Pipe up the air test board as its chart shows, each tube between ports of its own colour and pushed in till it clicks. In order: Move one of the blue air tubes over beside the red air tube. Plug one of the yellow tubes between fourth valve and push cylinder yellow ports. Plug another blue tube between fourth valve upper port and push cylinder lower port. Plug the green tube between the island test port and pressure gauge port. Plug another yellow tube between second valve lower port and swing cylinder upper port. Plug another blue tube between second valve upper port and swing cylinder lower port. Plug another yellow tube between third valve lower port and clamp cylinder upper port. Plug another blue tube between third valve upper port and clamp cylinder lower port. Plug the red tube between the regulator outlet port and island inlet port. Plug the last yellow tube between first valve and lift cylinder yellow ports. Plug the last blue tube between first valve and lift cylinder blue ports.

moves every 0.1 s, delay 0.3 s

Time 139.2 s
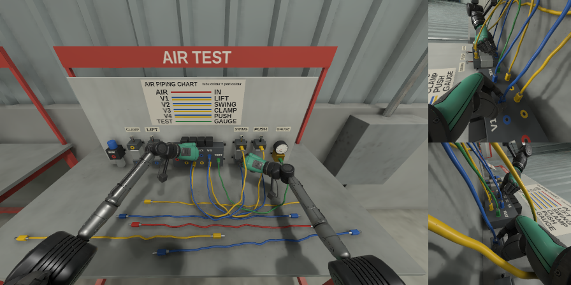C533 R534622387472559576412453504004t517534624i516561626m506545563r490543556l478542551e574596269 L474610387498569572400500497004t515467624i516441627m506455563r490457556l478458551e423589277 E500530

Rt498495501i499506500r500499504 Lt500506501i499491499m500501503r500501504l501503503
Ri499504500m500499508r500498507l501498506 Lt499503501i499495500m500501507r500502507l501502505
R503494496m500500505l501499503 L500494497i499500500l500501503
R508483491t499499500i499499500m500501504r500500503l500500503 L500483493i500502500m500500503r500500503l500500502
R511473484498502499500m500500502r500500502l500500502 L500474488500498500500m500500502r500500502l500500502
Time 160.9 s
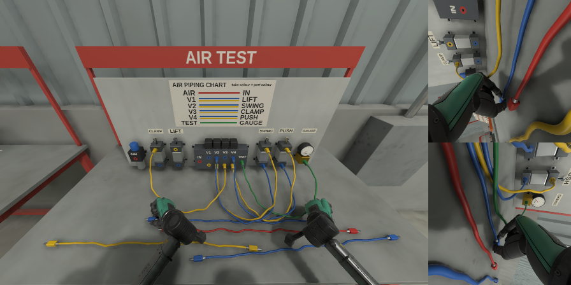C533 R605633323577564499501500600003t515534625i516560626m506543574r490540566l479539559e597599220 L444633325423564499501501400001t515465625i518442626m506456572r490460564l479461558e432611233 E500530

Rm500500497r500500497l501501498 Lt504493498i501507497m500500501r500500502l501500501
Rm500500497r500500497l500500498 Lt503503500i500495499m500501504r500501503l500501504
Lt502507500i499491499m500500505r500500502
Rm500500497r500501497l500500498 Lt502507500i499491500m500501503r500500502
Lt501505500i499493500m500500502r500500502l500500502
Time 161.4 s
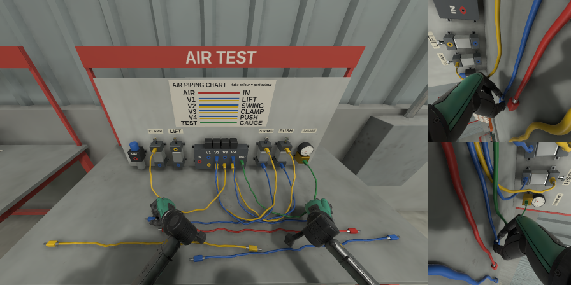C533 R605633323577564499501500600001t515536624i516559625m507544569r490540562l479539556e597599220 L444633325423564499501500400002t513466624i516442626m506456569r490460561l479460555e432611233 E500530

Li500498500l500500501
Rm500500497r500501498l500501498 Lt500501500
L500492499i500501500r500499501
L501480499e498499506
Rm500501499r499501499l500501499 L502469500t500499500
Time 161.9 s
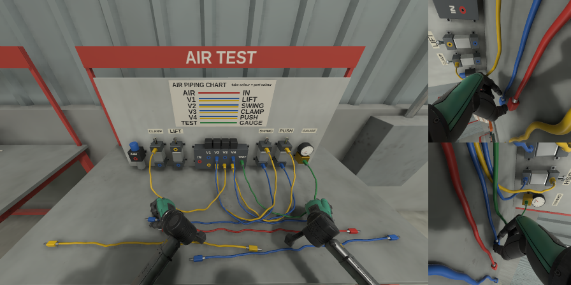C533 R605633323577564499501500600001t515535624i516559625m507544566r490540558l479540553e597599220 L444633325423564499501500400013t515473624i515433625m507457574r490460565l479461560e432611233 E500530

L502464500
L502468500
Rr500502500 L501476500
L501486500
L500494500
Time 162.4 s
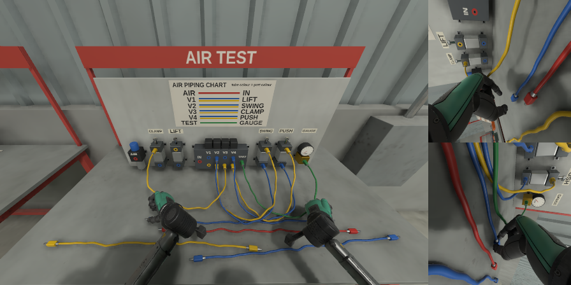C533 R605633323577564499501500600001t515535624i516559625m507545563r490542556l478541551e597599220 L445622324423564499501500400013t515473624i515433625m507457574r491460566l479461560e432611236 E500530

hold
hold
Li499500501
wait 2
Li500501500
hold
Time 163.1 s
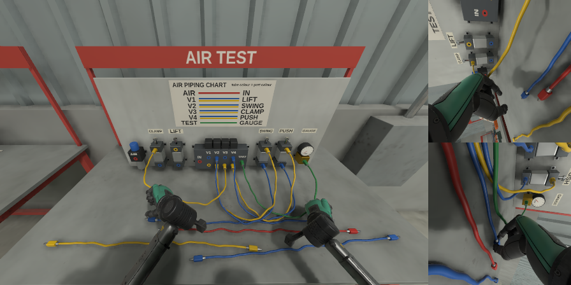C533 R605633323577564499501500600002t515535624i516559625m507545563r490543556l478541551e597599220 L445615324423564499501500400013t515472624i515433626m507457574r491460566l479461560e433611238 E500530

L499507501500502500500i500501499
L498521502500504500500
L497532502500506500500
L497535501500506500500
L499530500500504500500t500495500i500504500
L500523499500502500500
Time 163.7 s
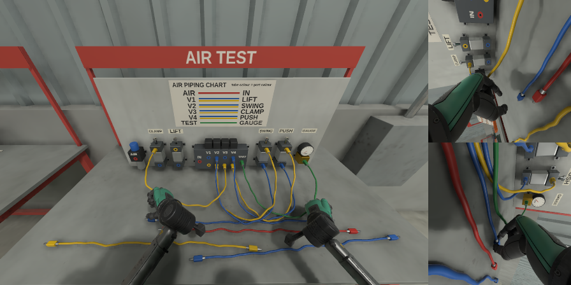C533 R605633323577564499501500600002t515535624i516559625m507545563r490543556l478541551e597599220 L444621325423564502497500400012t515472624i515435625m507457575r491460566l479461560e432611236 E500530

L500514500t500495500i501504500
Lt500495500i501504500
Lt500496500i501504500
Li500505500
Lt501492498i501508498m500500499r500500499l500500499
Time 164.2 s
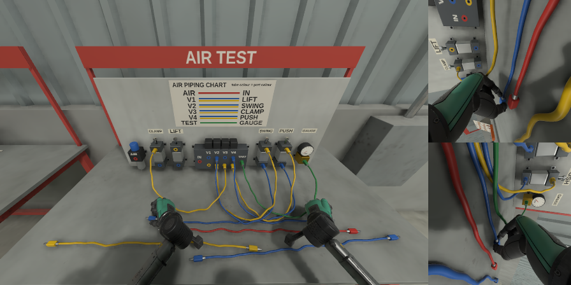C533 R605633323577564499501500600002t515535624i516559625m507545563r490543556l478541551e597599220 L444633325423563506492500400005t515467624i516439625m507457575r491460566l479461560e428610231 E500530

Lt501484495i502515495m500500497r500500497l500500497
Lt501486496i502513496l501500497
Lt501489497i502510497m500500497r500500497
R500498500 L500499500m500500497r499500497l501499498
R499488500 L501491501500501500500m500500497l501500498
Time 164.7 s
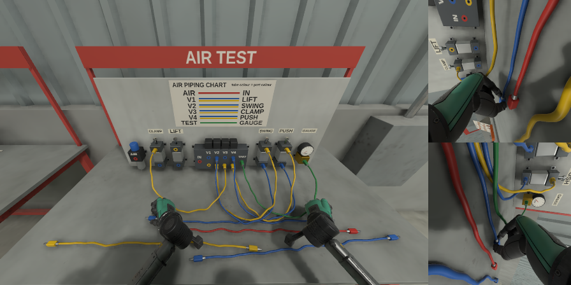C533 R605633323577564499501500600002t515535624i516559625m507545563r490543556l478541551e597599220 L444633325423564506492500400001t515465625i516441626m507456573r491460564l479461558e428610231 E500530

R498476500500499501500 L502481501499503499500m500500497r500500497l500500498
R496463500497494500500e515489503 L502469502498508498500m500500497l500500498
R494454499494489500500e522483505 L503461503497513498500m500500497r500499497l500500498e486496507
R491448501493485499500 L502456504497516497500
R487447505493483499500 L499454507497517497500t501488496i501512496m500500497r500499498l500499498
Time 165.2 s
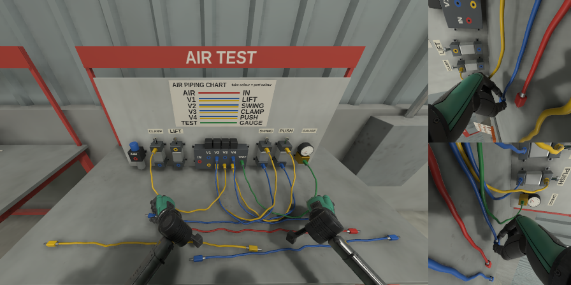C533 R604627323576565500500501600002t515535624i516559625m507545563r490543556l478541551e598598220 L444628325424564508489499401001t515465625i516441626m507456568r490460560l479461554e428610232 E500530

R480451511494483499500 L494454511499517497500t501486495i502514495r500499498
R473457517495483499500 L489456516502517496500t501484494i502516494m500499498
R466465522497482499500 L484462519504517495500t501482494i503518493m500499498r499499499l500499499
R461472525500482500500 L480467521506516495500t502481493i504520492r499499499
R456479525503482502500 L479473521507515494500t502479492i504522491
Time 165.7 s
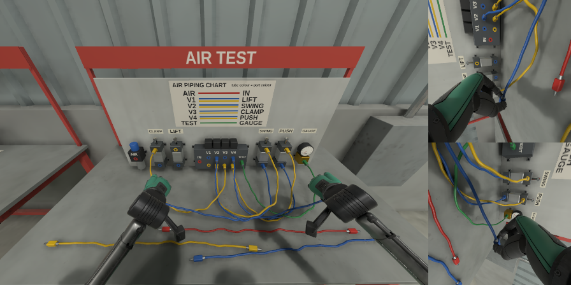C533 R597601327575564514472512595001t515536624i516559625m507545563r490543556l478541551e608590226 L444605330432569526461496408001t515464624i516441626m507456564r490458557l479460552e421608237 E500530

R453484524505482503500 L479478520508514492500
R451488521506482505500 L480483518509514491500
R450491519506483506500 L480487517509513491500i503521491
R449493518506483506500 L480491516509512491500
R448495518506483507500 L480493516509513490500
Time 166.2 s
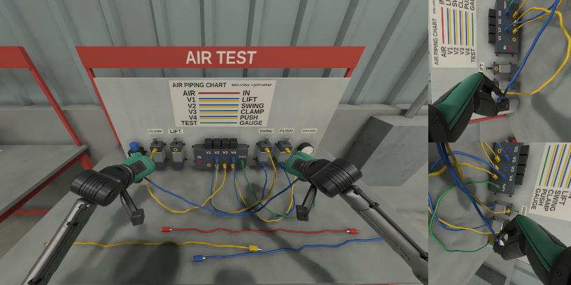C533 R572588341564564542440507580001t515536624i516559625m507545563r490543556l478541551e605590245 L435590343453570553435514425001t515464624i516441626m507455562r490457556l478459551e407601237 E500530

R448497517506483507500 L480495515509513490500
R448498516505483507500 L480496515508513490500
R447498515504482506500 L481497514507514491500t506480493i499521491
R447498515503481505500 L481497514506515491500
R447500514502481504500 L480500513505515492500t508480493i496521491
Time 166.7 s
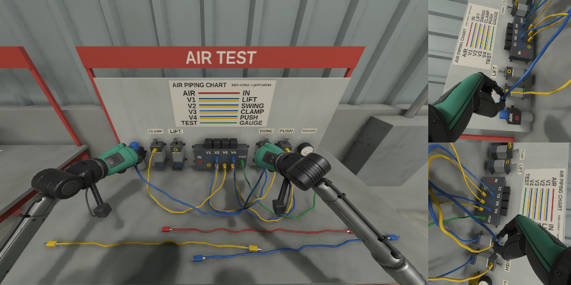C533 R547586350544564563421494562001t515536624i516559625m507545563r490543556l478541551e598593252 L427586351477567570425534443000t513463624i521442626m507455562r490457556l478459551e399596232 E500530

R450504514501481502500 L480506512505515494500t510482493i492521490
R463512518500481499500 L487524512505517496500t506490497i489510496
R479520523499481497500 L496541513504518498500t507492498i492511496
R492525526499482496500 L508549518503518500500t507486496i500516494
R500525525499483495500 L515546522503517502500t505482494i502518493
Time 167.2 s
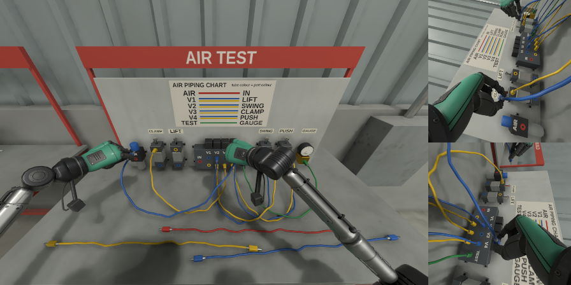C533 R520586358518564575406488533001t515536624i516559625m507545563r490543556l478541551e590594263 L417587358505561579418548468000t509461623i521442626m507455562r490457556l478459551e392589233 E500530

R503522522499485494500 L520537524503515504500t503479492i503521491
R503518518499488495500 L521527524503512504500t503478491i504523490r500499500
R501513512 L518518519t503478492
R500509507500498499500 L514511513500502501500t504479492
R499504503 L507505506i501519492
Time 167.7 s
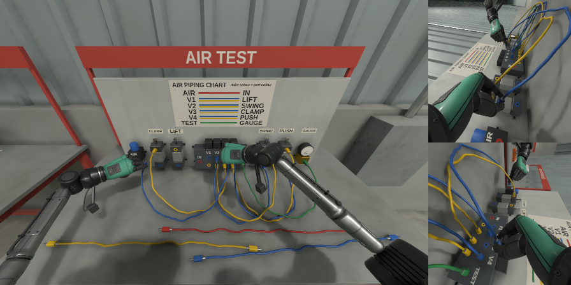C533 R516597370502564577400498504001t515536624i516559625m507545563r490543556l478541551e590587271 L424609368528557577412548497000t509464624i516442626m507455562r490457556l478459551e402595249 E500530

R500501501 L502501502t512487497i498512495
Lt513493499i496506497l500499500
hold
hold
hold
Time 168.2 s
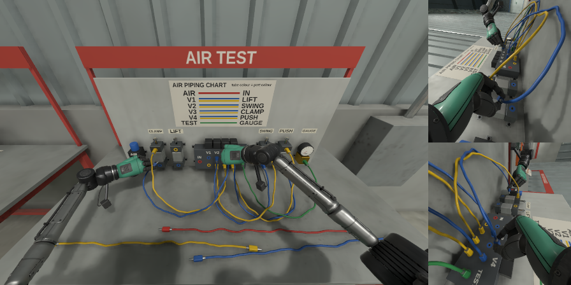C533 R516601373500564577400500500001t515536624i516559625m507545563r490543556l478541551e589586273 L429613373530557577411547500000t503461622i520444626m507455562r490457556l478459551e407594258 E500530

Rt503519493
hold
R499499499
L499500500
hold
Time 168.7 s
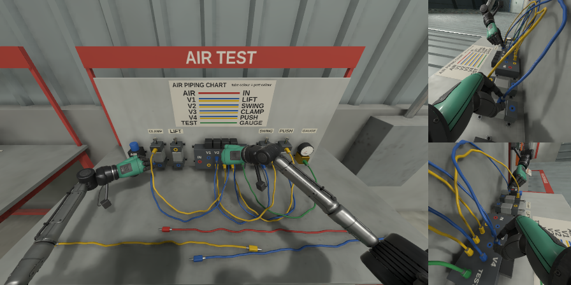C533 R516601373500564577400500501001t515536624i516559625m507545563r490543556l478541551e589586273 L428613373530557577411547500002t512465624i516441626m507455562r490457556l478458551e407594258 E500530

hold
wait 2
R498507503499499500500 L502508502494503500500
R497515506497499500500 L503516504489505500500
R496518507497499500500 L503517506488505500500
R496515507497499500500 L503515506489505501500
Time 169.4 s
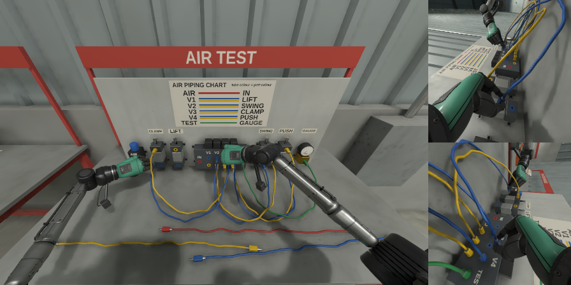C533 R516601373500564577400500501001t515536624i516559625m507545563r490543556l478541551e589586273 L428614373530557577411546500002t512465624i516441626m507455562r490457556l478458551e407594258 E500530

R498510506 L502510505492504501500
R498506506 L502506504495502500500t504486496i502514496
R499503505 L501504504497501500500t504488497i502512497
R500501504 L500501504
R500499505 L500499505
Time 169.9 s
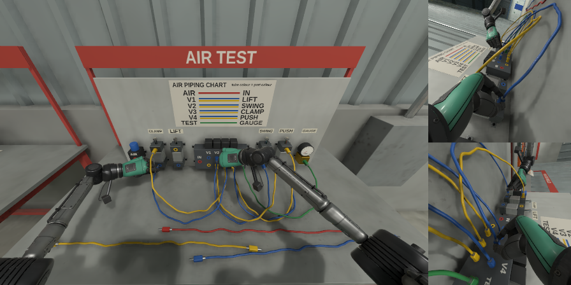C533 R514608376499568573400500499001t515536624i516559625m507545563r490543556l478541551e586586275 L430622375536570562411546499002t512465624i516441626m507455562r490457556l478458551e409588268 E500530

R500499506 L500500506
R500499508 L500499508
R501500508 L500499508
R501500506 L499498506
Lt502486496i501514495
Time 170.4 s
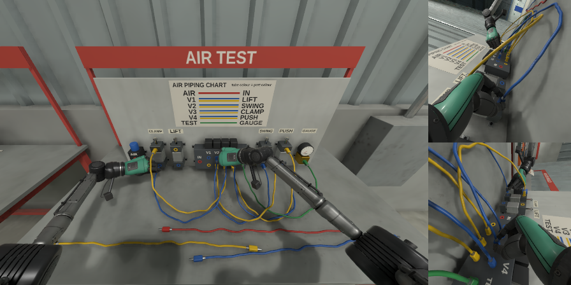C533 R514609379499568574400500499001t515536624i516559625m507545563r490543556l478541551e584586277 L430623378536571560411546499002t512465625i517441626m507455562r490457556l478458551e410586273 E500530

Lt502484495i501516494
Lt502482494i502518493
Rt501522491i504477489 L500500503t503477491i504522491m500500501
R501500507t502529487i506471485 L499499506502498500500t505467485i506531484l501501500
R501501509t503530486i505470484 L498498508505497500500t505465484i506532483
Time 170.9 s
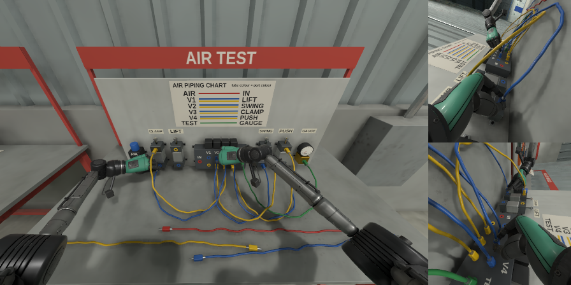C533 R514609381499568573400500499001t516536624i516559625m507545563r490543556l478541551e583585279 L430622380537571560411546499002t513465625i516442626m507455562r490457556l478458551e411584276 E500530

R501501510 L498499508507496500500
R502501511 L498500510508496500500i506532483
R503501513 L498501511508496500500
R504503514500501500500 L497502513507496500500
R504503515 L498502514
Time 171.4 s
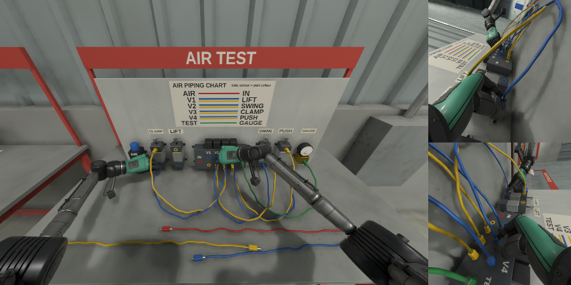C533 R514609383499568573400500498001t517536624i517558625m507545563r490543556l478541551e581585281 L430622382534567566411546499000t514464625i517442626m507455563r490457556l478459551e412586276 E500530

R502503513 L499501514502497500500
R503502513 L499500512
R503501513 L497499512
hold
hold
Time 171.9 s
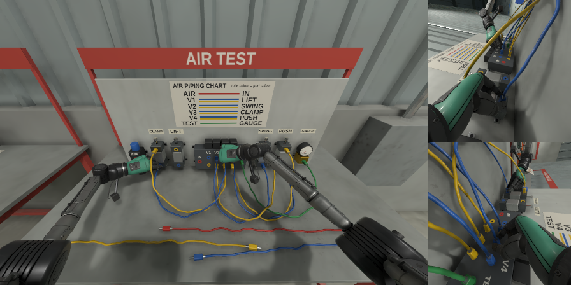C533 R514609385498568573400499498000t518536624i517558625m507545563r490543556l478541551e580584282 L430622384532562571411546500000t516463625i516441626m507455563r490457556l478459551e413587276 E500530

hold
R501502506t500516494i502484494 L498500505t501482493i503518493
R500502500t499500500i500499500 L499499499t499500500i500501500
R500502499t500499500i500501500 L499499498t500501500i500499500
Rt500499500i500501500 Lt500501500i499499500
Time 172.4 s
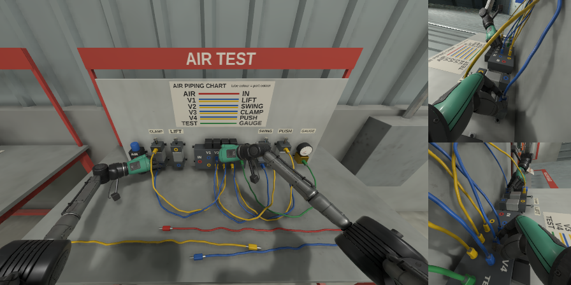C533 R514609386499568573400500498000t519536624i517558625m507545563r490543556l478541551e580584282 L429622385532562571411546499000t518463625i516441626m507455563r490457556l478459551e413587275 E500530

Rt501499500i500501500 Lt500502499i499499499
Rt500498500i500502500 Li500499499
Rt499493500i500506500m500499504r500498503l500499503 Lt499508500i499493499m500502503r500502503l500500502
Rt497494500i499506500r500499503 L500500500t498507500i499493499m500502504r500501503l500501503
Ri499503500m500499508r500498506l501498506 Li499497500m500501507r500502506l501502506
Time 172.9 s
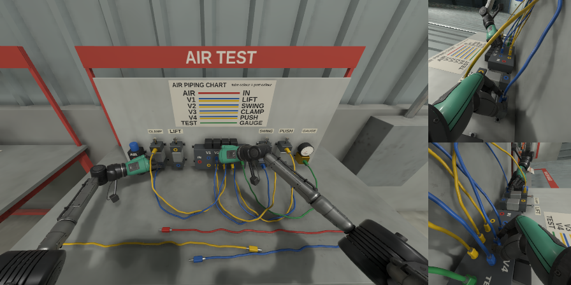C533 R514609383499568573400500499005t518534624i516561625m507545563r490543556l478541551e581585279 L429622382531562572411546499004t518466625i516438627m507455563r490457556l478459551e412589271 E500530

Rm500499507r500500504l501499504 Lm499500506r500501504
Rt498499500m500498504r500500503l501500502 Lt499500500i500502500r500500504l500500503
R500492496t498498500i499501500m499500502r500500502l500500502 L498496498m500499503r500500502l500500502
R500480491m499501502r500500502 L494489495m500500502r500500502l500500502
R500471481500502501500t500499500m500501502 L490481491m500500502r500500502
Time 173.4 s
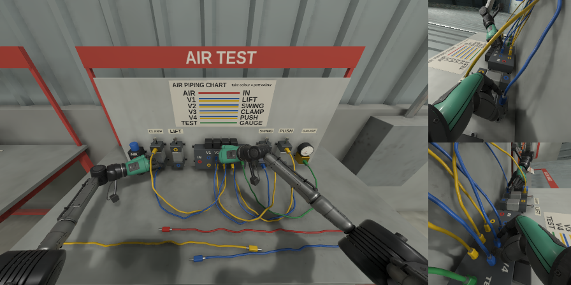C533 R514609383499568573400500499011t516528624i516566625m507543571r490541562l478539556e581585279 L429622382531562572411546499013t516473624i515432626m507457570r490459562l479461556e412589271 E500530

R500469470500507504500t501500500r500499501l501500502 L489475487m500500502r500500502e482501483
R504476461501512506500i500499500r500499501 L490474483499496503500r500501501l501500501e478503473
R513489458501516506500e518519466 L493475480497489507500r500501501
R523498461501518506500r500499501e517520460 L498476478496485509500
R532504466501519505500e517518458 L502478476496484509500
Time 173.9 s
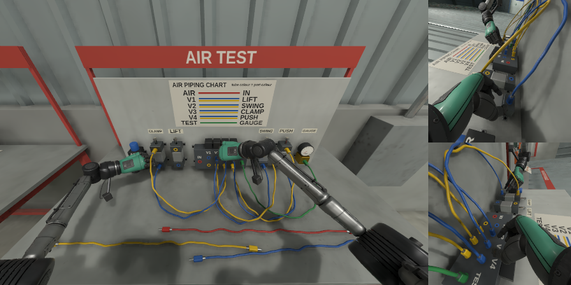C533 R514599376501568573400497503014t515527624i515567625m506543573r490541564l478539559e586585276 L426615379531562572411546498013t515473624i515433625m506457574r490459565l478461559e408589266 E500530

R537506471502519503500e516513459 L506481474496484509500
R539507474501519501500e512510462 L510486472496484509500
R539507476500519498500 L513492472495484509500e483489473
R540508478498519495500 L515496472495483508500e495499479
R541509478497519494500 L516500473495483507500e507511484
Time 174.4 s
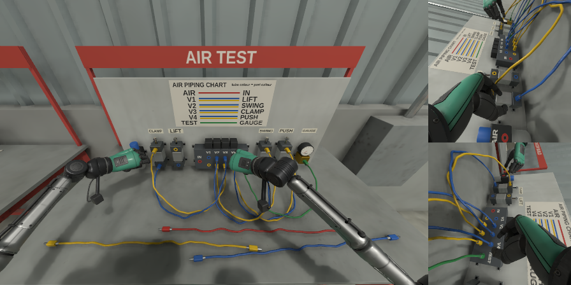C533 R527598357517567572407487534013t515527624i515567625m507543574r490540566l479539560e596593256 L424604367502570572409531473013t515473624i515434625m506457574r490460566l479461560e393588246 E500530

R541508479496519493500 L516502473495482507500
R541508479495519492500 L516504474495481507500
R542508480494518492500 L516505475495481507500
R542509480493518493500 L517507475495481506500
R543509481493518493500 L517507476496481505500
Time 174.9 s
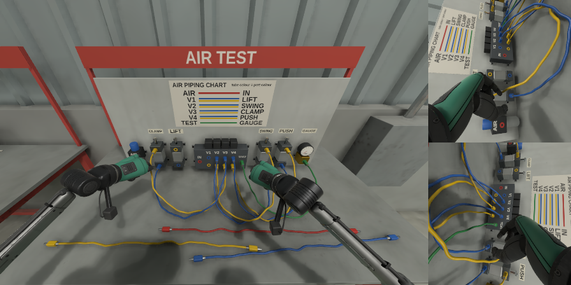C533 R551602343546567558424496565013t515527624i515566625m507543574r490540566l479539560e601595240 L431602351468573560420513442013t515473624i515433625m506457574r490460566l479461560e394592235 E500530

R543509481494519494500 L517508476496480505500
R543509480495519495500 L517508476497480505500
R543508480497520497500 L517508476497480505500
R543508480498520498500 L517509476498481505500
R543509480500520499500 L518510476499480504500
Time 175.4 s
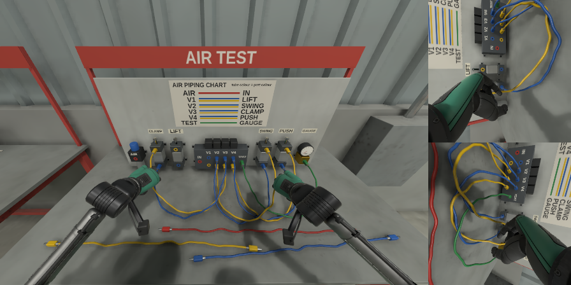C533 R572606333566566535446510584013t515527624i515566625m507543574r490540566l479539560e605593234 L438605338446573543441503419013t515473624i515433625m506457574r490460566l479461560e405600234 E500530

R544509481503519500500 L518510476499480504500
R543509481505518500500 L517509476500481505500
R542509480507518500500 L517509477500482505500e531509500
R537507482507516500500 L515509480500483505500e531508498
R530506486506512500500 L512507484500486504500e525506499
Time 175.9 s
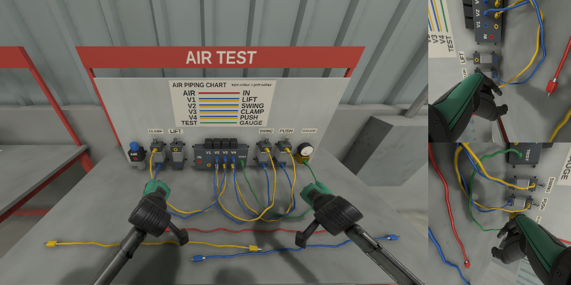C533 R594610321575565510478511597013t515527624i515566625m507543574r490540566l479539560e607591223 L446610325431569519473500404013t515473624i515433625m506457574r490460566l479461560e421608235 E500530

R520504491504508499500 L508504489500491503500
L504502495
R502500499
hold
hold
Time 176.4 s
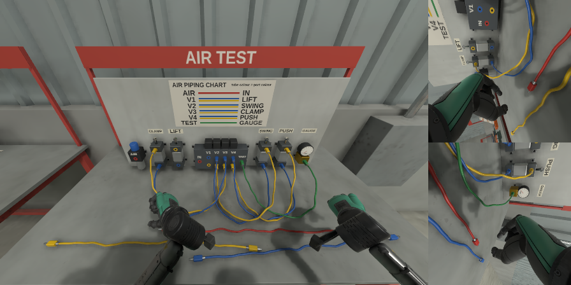C533 R612614312576565498503500600013t515527624i515566625m507543574r490540566l479539560e605590210 L452613314423564501500500400013t515473624i515433625m506457574r490460566l479461560e434611234 E500530

hold
R500500500
B501493500
B502483501
B502476501
B502479501
